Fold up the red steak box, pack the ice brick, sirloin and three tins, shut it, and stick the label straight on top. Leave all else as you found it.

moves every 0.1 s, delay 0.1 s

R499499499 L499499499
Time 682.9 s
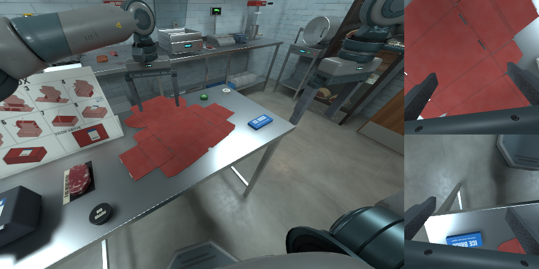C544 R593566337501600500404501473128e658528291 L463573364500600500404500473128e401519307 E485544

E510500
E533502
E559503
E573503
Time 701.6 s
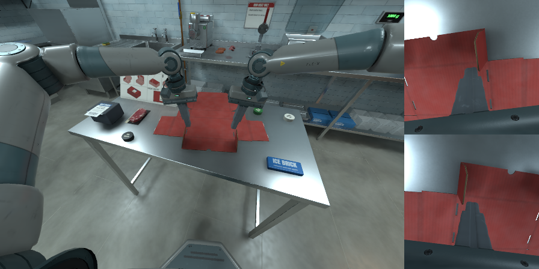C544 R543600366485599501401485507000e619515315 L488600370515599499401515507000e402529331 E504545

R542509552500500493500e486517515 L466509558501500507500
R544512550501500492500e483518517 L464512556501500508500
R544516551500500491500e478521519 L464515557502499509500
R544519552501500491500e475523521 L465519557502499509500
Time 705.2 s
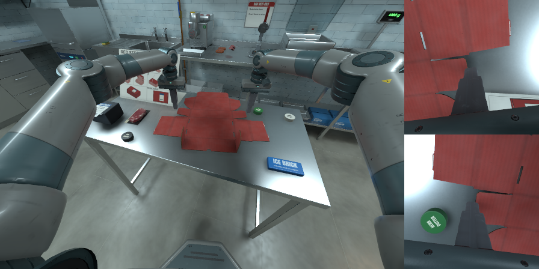C545 R571612407500600500400500508000e601532328 L465612415500600500400500507000e424540340 E504545

R494515499 L506513498
R492504499 L510493497
L511478497
L517469497
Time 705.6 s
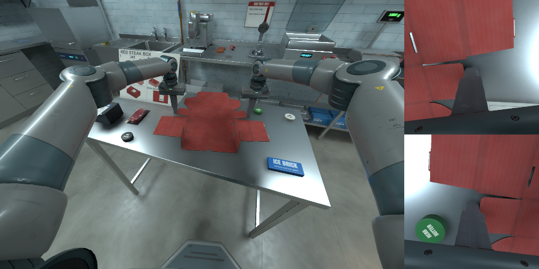C545 R571620407500600500400500507000e602536328 L466619415500600500400500507000e424543340 E504545

L526466496
L536470496
L544478495500500499500
R498499499500500500500 L550491494499500493500e530502504
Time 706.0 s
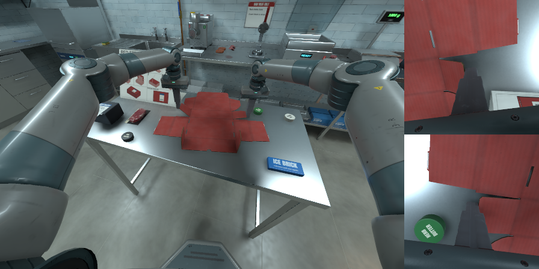C545 R570620407500600500400500507000e602536328 L472609415500600500400500507000e428538341 E504545

L551502494499500487500e518509503
L547512494499500483500
L542520495499500483500
L534527496499500486500
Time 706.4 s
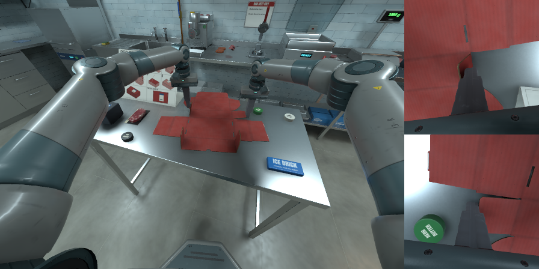C545 R570620407500600500400500507000e601536328 L489609413513599499401513507000e434541342 E504545

L525530496499500490500
L515526497500500494500
R500497498 L508518498
R497488498 L503510498
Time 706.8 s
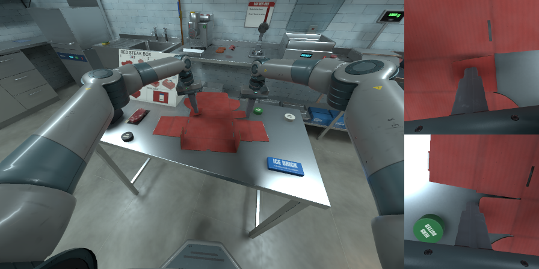C545 R570620407500600500400500507000e601536328 L497617413523597498403523507000e434547342 E504545

R493478499e489490502
R485470501
R476468502
R466471502
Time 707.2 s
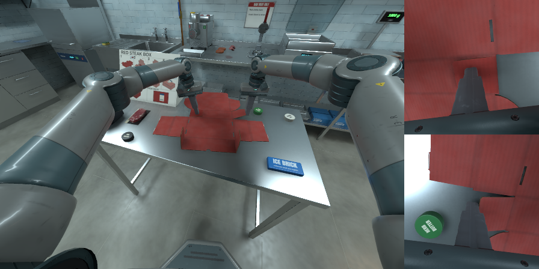C544 R568614408500600500400500507000e600533329 L498618413524597499403524507000e434548343 E504545

R457478503500500501500
R451490503501500507500
R449502504502500513500
R453513503502500517500
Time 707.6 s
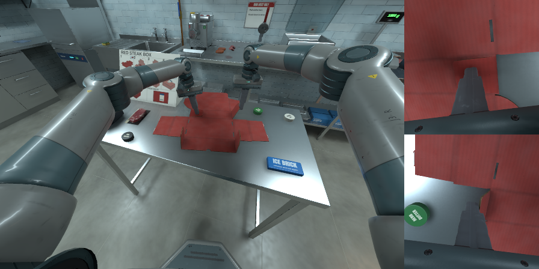C544 R556606409499600500400499507000e592530331 L498618413524597499403524507000e434548343 E504545

R458521503502500517500
R467528502501500514500
R476531502501500510500
R485526501
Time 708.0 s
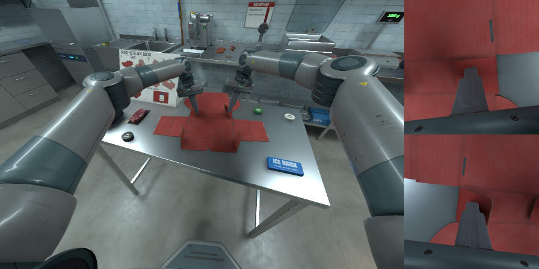C544 R542612410481598502402481507000e592536332 L498618413524597499403524507000e434548343 E504545

R493519500
R497510499
R499502499 L501503498
R501486499499500498500e491491500 L500487498500500502500
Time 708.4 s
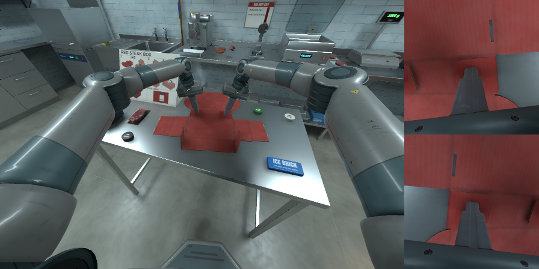C544 R538618410477597502403477507000e592541332 L498618413524597499403524507000e434548343 E504545

R502467499499500496500 L498468499500500504500
R504448498500500494500 L497449499500500506500e518468499
R504441496500500493500 L496441497501500507500
R502455496 L497455496
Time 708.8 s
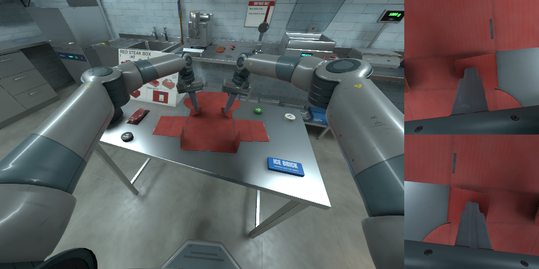C545 R539611409480598502402480507000e590535331 L497611413520598499402520507000e436543341 E504545

hold
R500492499
hold
hold
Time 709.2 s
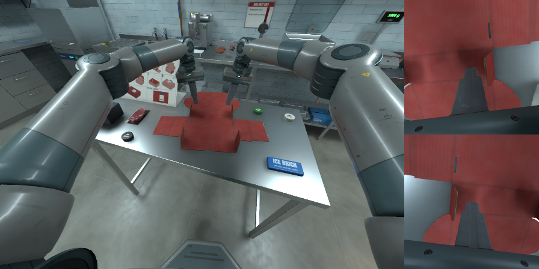C545 R539600410484599502402484507000e587529331 L497600413516599499402516507000e438536342 E504545

L500498498500500501500
hold
hold
hold
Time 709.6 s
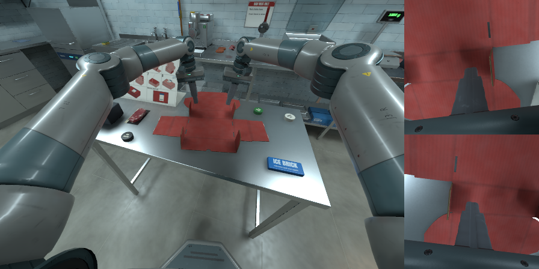C545 R539600409484599502402484507000e588529331 L497600413515599499401515507000e439536342 E504545

hold
R499497499499506497540 L496495482501507502500
R498494499499513494540 L492491466502514505500
R496491498498518492540 L488488454502520507500
